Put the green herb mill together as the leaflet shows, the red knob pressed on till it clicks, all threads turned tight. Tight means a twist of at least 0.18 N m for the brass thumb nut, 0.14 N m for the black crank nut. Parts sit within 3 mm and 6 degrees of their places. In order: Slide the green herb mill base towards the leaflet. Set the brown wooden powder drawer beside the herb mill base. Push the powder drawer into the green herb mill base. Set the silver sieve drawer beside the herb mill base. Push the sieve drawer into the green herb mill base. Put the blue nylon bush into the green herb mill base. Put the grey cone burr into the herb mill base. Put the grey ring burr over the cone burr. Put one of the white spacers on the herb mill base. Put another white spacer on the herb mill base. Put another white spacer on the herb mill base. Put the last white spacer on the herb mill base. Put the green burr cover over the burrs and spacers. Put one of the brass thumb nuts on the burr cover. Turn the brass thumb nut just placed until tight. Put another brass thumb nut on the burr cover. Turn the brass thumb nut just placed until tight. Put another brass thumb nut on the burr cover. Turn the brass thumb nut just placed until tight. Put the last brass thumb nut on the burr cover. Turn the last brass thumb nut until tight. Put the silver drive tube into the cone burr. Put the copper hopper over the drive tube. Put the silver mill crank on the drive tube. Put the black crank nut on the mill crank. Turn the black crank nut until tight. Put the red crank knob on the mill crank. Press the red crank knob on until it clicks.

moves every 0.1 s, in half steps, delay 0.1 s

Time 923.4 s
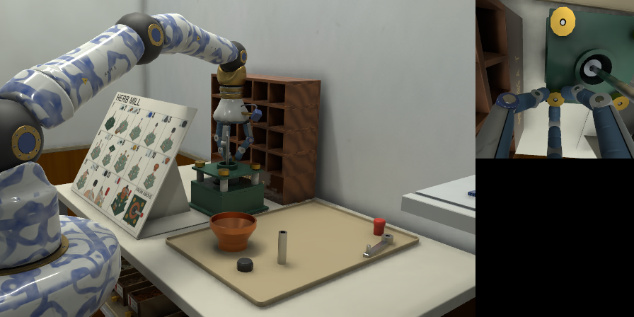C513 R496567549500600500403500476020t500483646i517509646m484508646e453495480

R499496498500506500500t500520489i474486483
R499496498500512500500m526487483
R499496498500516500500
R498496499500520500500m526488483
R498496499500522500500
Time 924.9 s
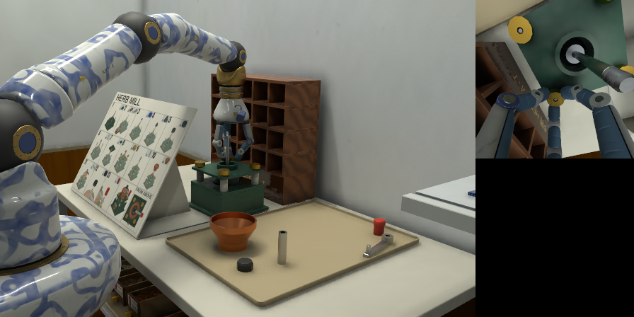C513 R496567549500600500404500526019t500483646i517509646m484508646e452495481

R498496499500532500500
R498496499500532500500i473488483m526488483
R498496499500530500500
R498496499502530501500
R498496499502530501500
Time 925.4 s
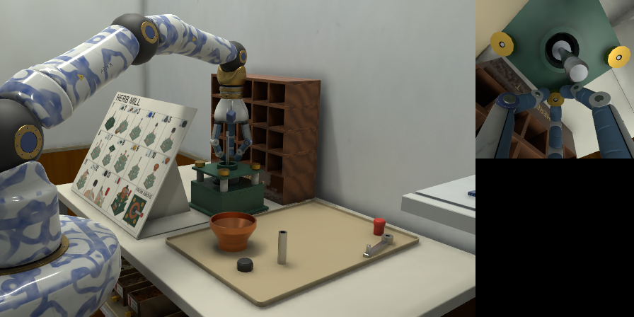C513 R496567549500600500414500552019t500483646i517507645m486510646e450495482

R498496499500530500500i472490483m524484483
R498498499500532500500
R498498499500542500500
R498496499500554500500i471491483m522482483
R498496499501560498500
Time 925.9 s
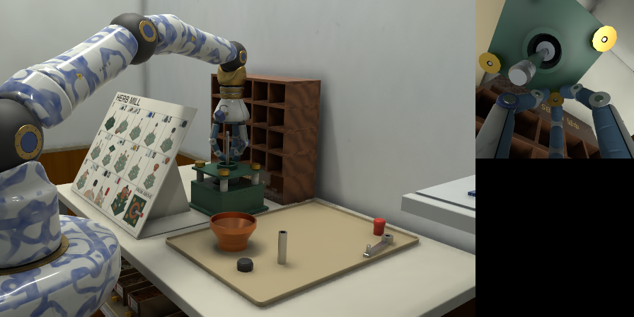C513 R496567549500600500435500576019t500484646i517507645m487512646e450495482

R498496499501560498500
R498496499500560500500i471493483m522481483
R499498502500560500500
R500498500502560501500i471494483m521479483
R498496499502556499500
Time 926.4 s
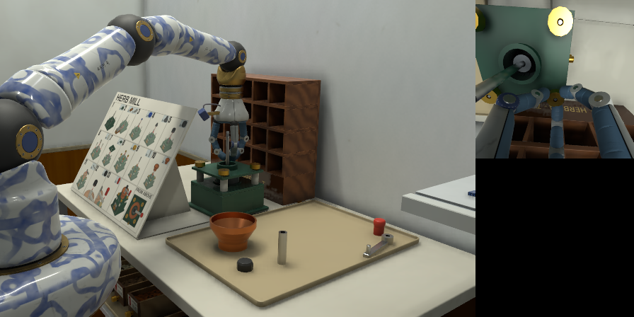C513 R496567549500600500484500599019t500483646i517507645m487512646e448496483

R499496502500544500500m520478483
R499496502500530500500
R500500500500498500500i470495483m519476483
hold
hold
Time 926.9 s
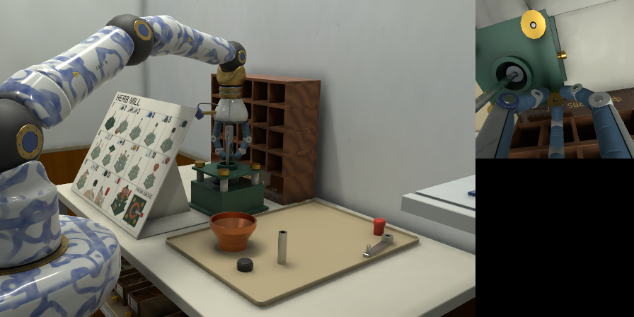C513 R496567549500600500505500600019t500483646i517507645m487512646e448496483

hold
Rt501520489i470496482m519476482
Rt501517491i474496485m517479485
R500498500498502499500t500507496i489497495m508492495
R500496500494502500500t500499500i501500500m501500500
R500496500494502500500i501500500m499500500
R500496500494500500500t500499500i501501500m498500500
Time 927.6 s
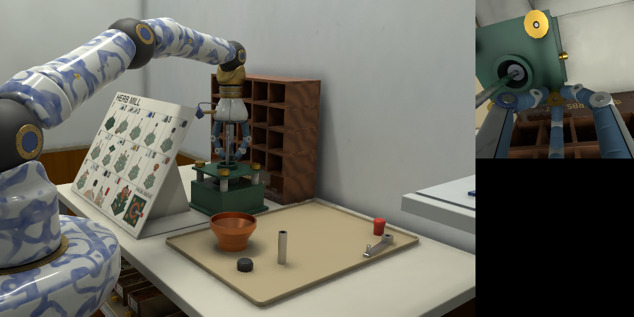C513 R496566549500600497505503600022t500481646i518507646m486513646e449497484

R504482499498488501500t500499500i501501500
R515470500504476501500t500497500i502502500m497501500
R528472481506478500500
R540486457506490500500t500497500i501502500m496500500
R547496440504500501500t500498500i501502500
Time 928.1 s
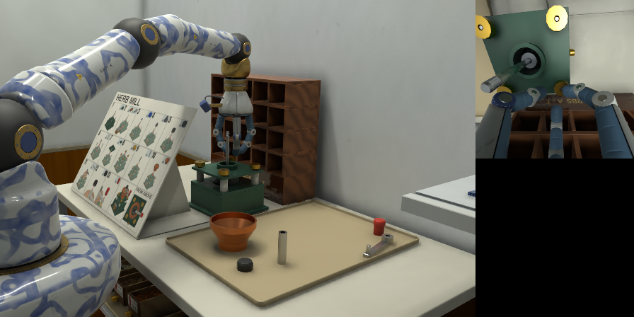C513 R500562546500600499492501600028t500478646i520509646m482514646e451497483

R547500434502508501500t500498500m497499500
R541504439500510500500i501502500
R535506445500510500500i500501501
R522516464i500501501
R507522483
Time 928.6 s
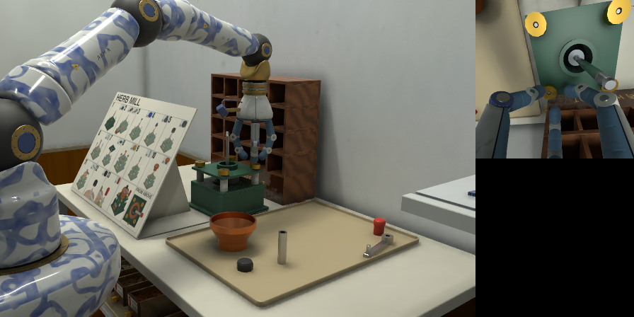C513 R511563531500600501498499600033t500476646i521512646m479513646e453487476

R499522496
R499514498
R498506499
hold
hold
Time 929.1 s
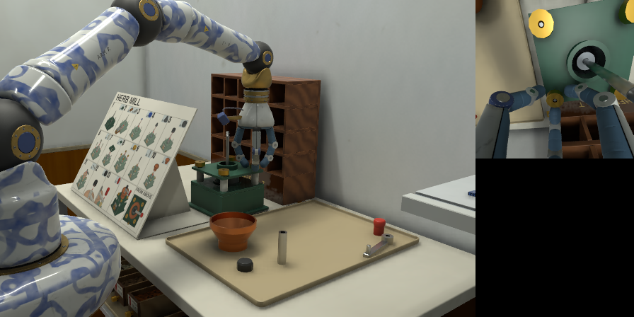C513 R511567530500600500499500600033t500476646i521512647m479513646e453487475

R500500500
Rt500501500i498499500m501499500
Rt500504500i495497500m504497500
R502498501
Rt500504500i495497500m504498500
Ri499499499m502499500
R500498500501506498500t500506497i491495495m508495496
R500500500501510498500t500512494i482490490m517490490
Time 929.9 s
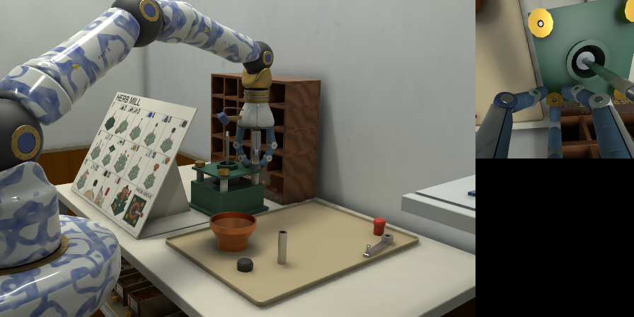C513 R511567530500600500499500600024t500480646i517510647m482510647e453487475

R500498500500516500500t500518490i476486484m523486484
R500498500500520500500t500517491i477487485m522487486
R501498498500522500500t500513494i482491490m517490490e494506509
R501496498500522500500
R501498498500522500500m516489490
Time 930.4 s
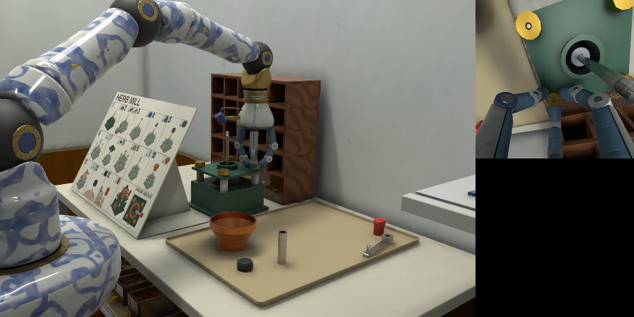C513 R511567530500600500513500599020t500482645i515508646m485510645e452487476

R500498500500522500500
R500498500500522500500t500513493i479492488m516487489
R500498500500522500500t500516492i476491486m518485487
R500498500501522498500t500518491i473491484m520483486
R500498500501522498500t500519490i472490483m521481485
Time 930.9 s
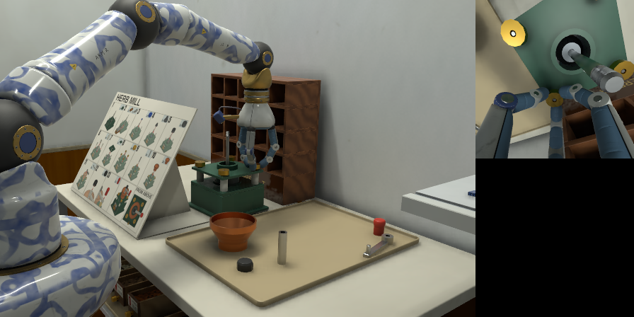C513 R511567530500600500532500595019t500482645i516506646m486511645e452488477

R500496500500526500500i472491483m520481485
R501498498500528500500i472492483
R500498500500524500500i471494483m519479485
R500496500500518500500
R500498500500512500500i470495483m517478484
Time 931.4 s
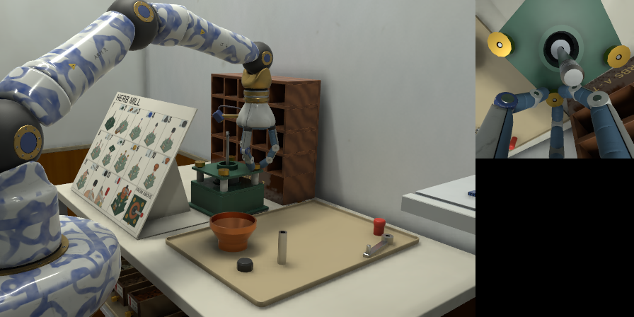C513 R511567530500600500552500586019t500482645i517504645m488512645e451488478

R501498498500512500500
R501498498500512500500i471497484m518476484
R503496497500512500500m519475483
R503496497500516500500i472499485m518474483
R503498497500524500500
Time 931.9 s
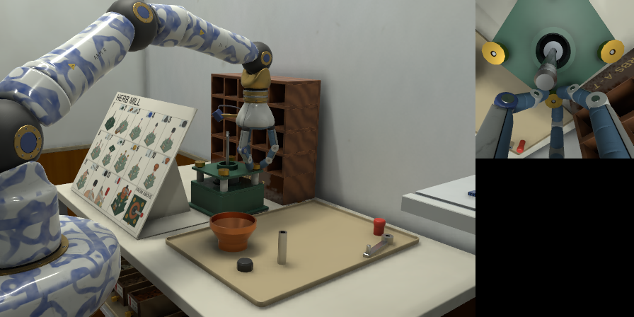C513 R511567531500600500560500580018t500482645i514503645m486513645e451489478

R503498497501524498500i472500485m517473483
R503498497501518498500
R503498497500512500500i472501485m517472482
R503498495500512500500
R501500498500500500500t501519489i472502485m516471482
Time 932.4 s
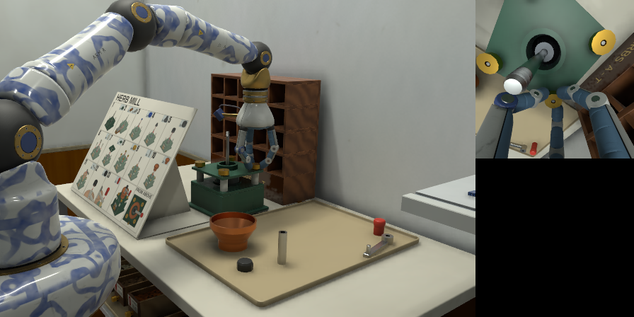C513 R511567531500600500572500569018t500482645i514504645m486513645e450489479

hold
Ri473502486m516470482
hold
hold
R503498497t501517491i477498488m519474482
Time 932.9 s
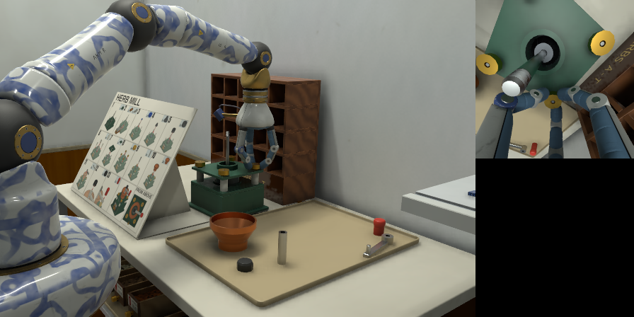C513 R510567531500600500572500570018t500482645i513506645m484512646e450489479

Rt500508497i490498496m510489494
R499496496t500501500i505494501m500501501
R499492496t500501500i509494502m498502501
R500472485t500500499i507494501m497501500
R503454466
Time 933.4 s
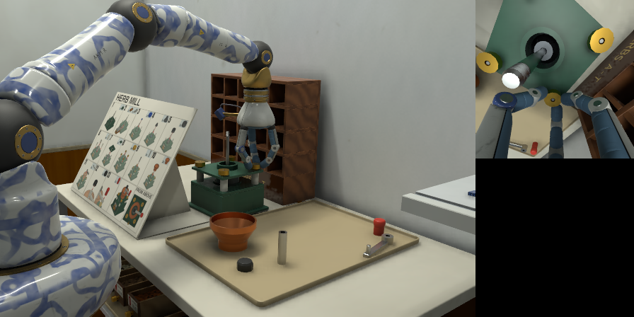C513 R511566531500600500572500569022t500479646i510513645m485513646e450489478

R509466426t500500499i501496499
R514490392t500499500i505501500m498500500
R516506372t500498501i505502501m498499501
R517508366i505503501e492446452
R518508364t500498501i503502501e498456454
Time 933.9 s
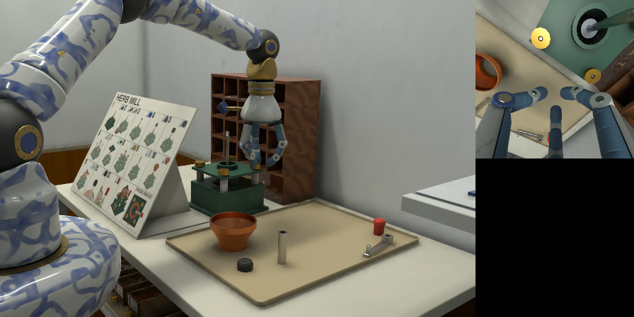C513 R514561511501600501572499569025t500479645i517509645m482512646e447475469

R518508364498502501500m499500500
R518508364
R517506366
R517506376
R514506392
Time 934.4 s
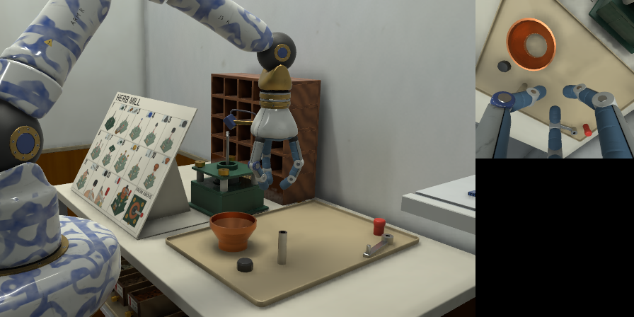C513 R519563475500600501573499569029t500477646i520511646m480512647e448464456

R511506420
R507502444
R505502466
R503500482
hold
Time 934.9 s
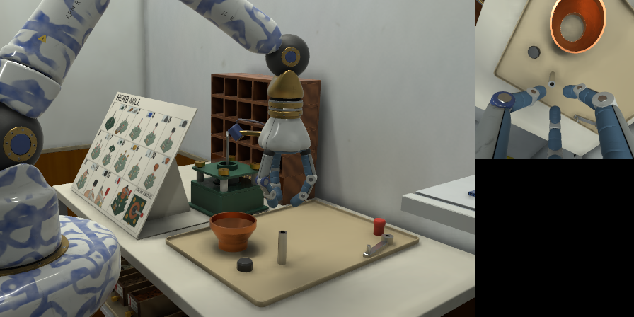C513 R521564456500600500573500569029t500477646i520511646m480512647e451461448

hold
R500500500
hold
R500504500
R502522499e508512515
R502544499
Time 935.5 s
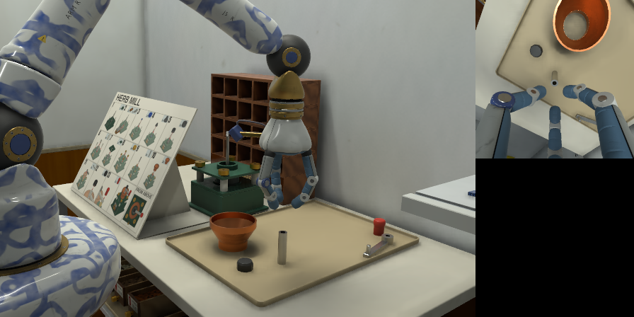C513 R522565455500600500573500569029t500477646i520511646m480512647e451461448

R502558499
R503560497
R502550499
R501538498
R500522500
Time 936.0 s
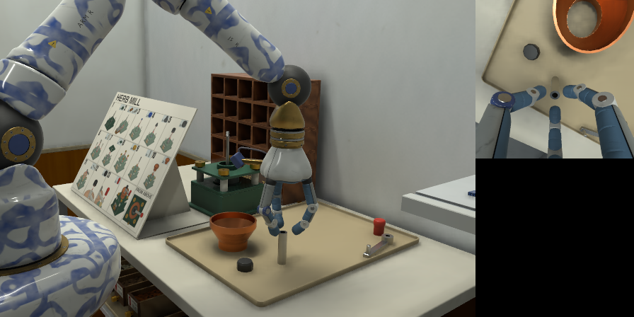C513 R522578454500600500573500569029t500477646i520511646m480512647e457467452

hold
hold
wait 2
Rt500502500i498499500m502498500
Rt500504500i496498500m504497500
Rt500504500m504497500
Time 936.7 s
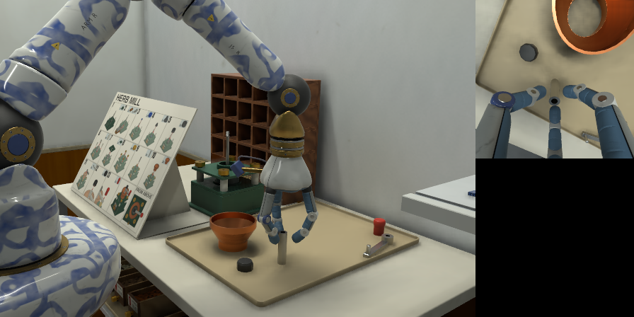C513 R522581455500600500573500569029t500478646i519511646m480512647e458468453

Rt500504500i496498500m504497500
Rt500504500i496498500m505497500
Rt500504500i496498500
Rt500509496i488493494m513493493
Rt500520489i475485483m525486482
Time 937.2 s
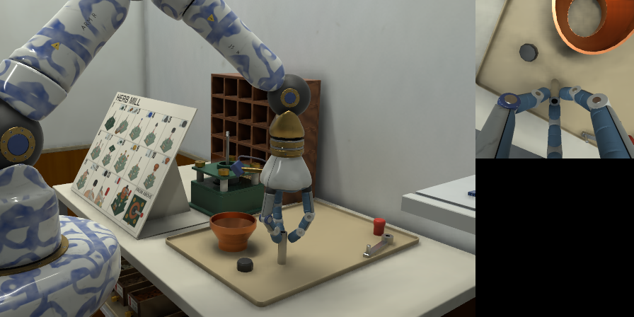C513 R522581455500600500573500569015t500484646i514508647m487507647e458468453

R500494500t500522487i473484479m527485479
R499470502t500520489i475486482m525486482
R496444507t500519489i476486482m524487483
R486432538i477486483m523487483
R474432574t500517490i478487484m522487484
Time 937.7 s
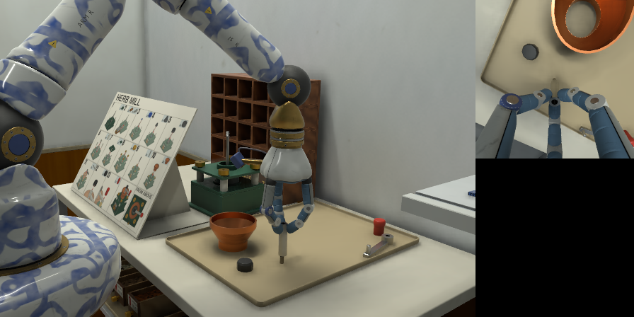C513 R522575455500600500573500569009t500487645i511507645m489506645e456466451

R467436599m522488485
R464440604e454494523
R463440608m521488485
R461442608i479487485
R461442606
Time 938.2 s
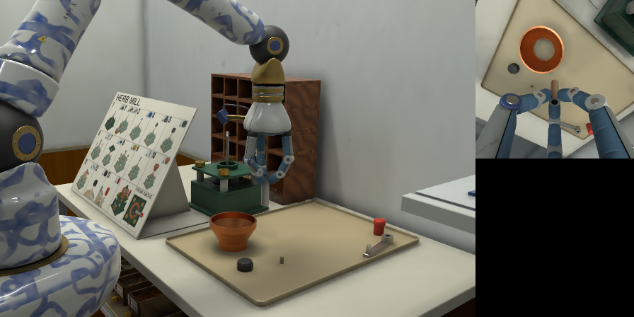C513 R514558479500600500573500569009t500487645i511507645m489506645e443462455

R463440608
R463440608
R463442608
R463440608e492526539
R464442604e497532543
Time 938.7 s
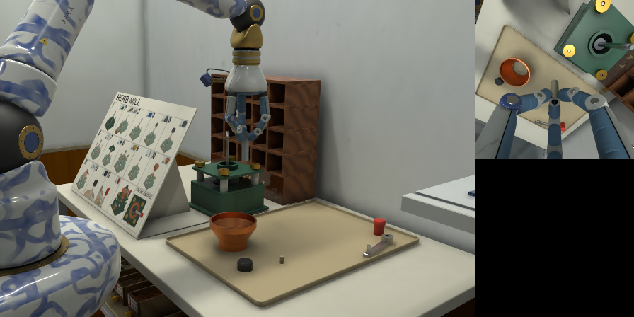C513 R503543507500600499573500569009t500487645i511507645m489506645e438465461

R466448595
R472458582502502501500
R480474559
R488488538
R495500519
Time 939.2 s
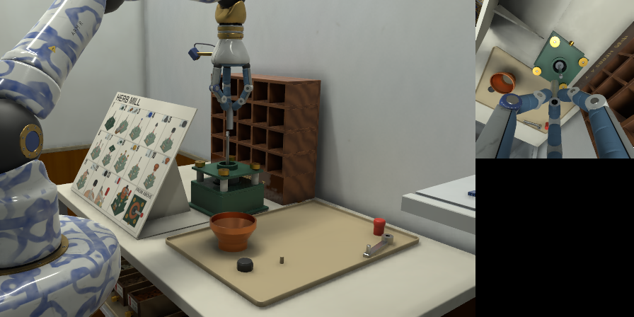C513 R495531530500600499573500568009t500487645i511507645m489506645e439473471

R498506508
R500506500
R501502498
hold
hold
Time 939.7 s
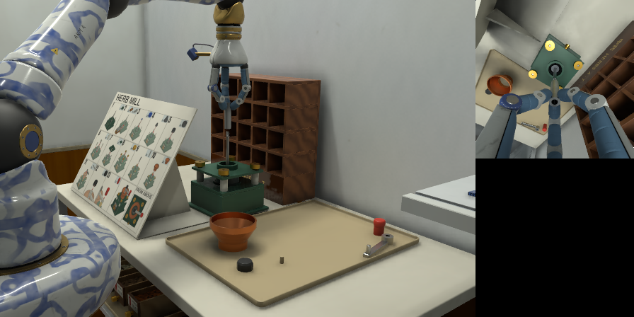C513 R494531532500600500573500568009t500487645i511507645m489506645e440475472

hold
R500502500
R498506501i479486484m521489486
R498508501
R500510500
R501510498
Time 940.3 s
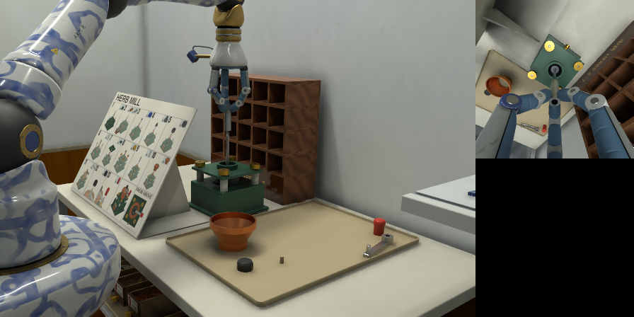C513 R494533532500600500573500568009t500487645i511506645m489506645e439475472

R500512500
R500510500
R500510500
R501510498
hold
